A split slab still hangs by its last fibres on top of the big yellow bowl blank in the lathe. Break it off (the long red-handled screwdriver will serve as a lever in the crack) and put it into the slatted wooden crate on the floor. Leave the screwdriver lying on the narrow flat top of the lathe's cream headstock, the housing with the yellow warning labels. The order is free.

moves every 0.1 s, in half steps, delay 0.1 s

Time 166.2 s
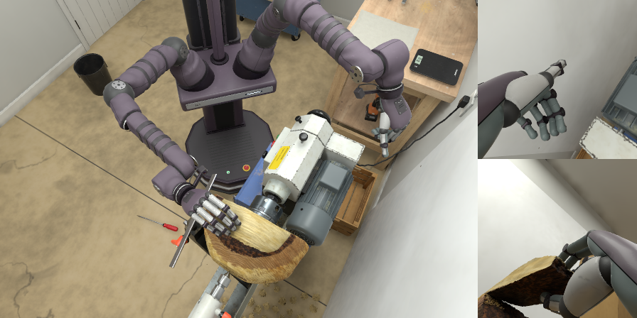C561 R489697310577522440513403480023t517520640i522561641m505556640r488554636l472556621e392706425 L596708381493599507444490582000t571391589i519468623m505466624r490467619l473458614e533662472

hold
hold
L498500502
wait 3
L523514514501490506500
L550532525500480510500
L579554540501468514500
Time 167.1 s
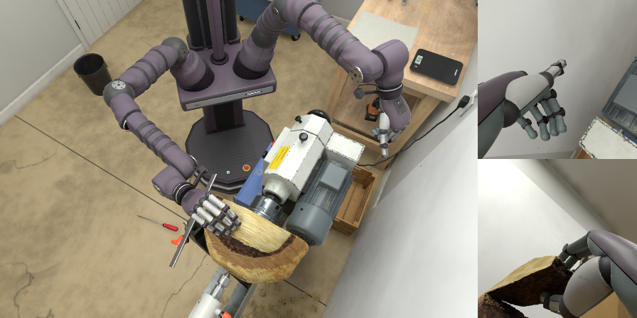C561 R489697310577522440513403480023t517520640i522561641m505556640r488554636l472556621e392706425 L597709381491599508441488580000t571391589i519468623m505466624r490467619l473458614e534662472

L593566547501462518500
L602572552501458518500
L604574551502456520500e560546472
L606574553502456520500e566552471
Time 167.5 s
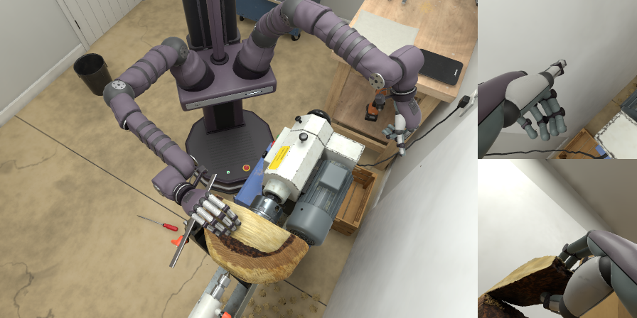C561 R489697310577522440513403480023t517520640i522561641m505556640r488554636l472556621e392706425 L613721389479598505426481565000t571391589i519468623m505466624r490467619l473458614e543667469

L604574553502458520500e570558474
L599568550501460518500
L590564546501462516500
L575552539500468512500
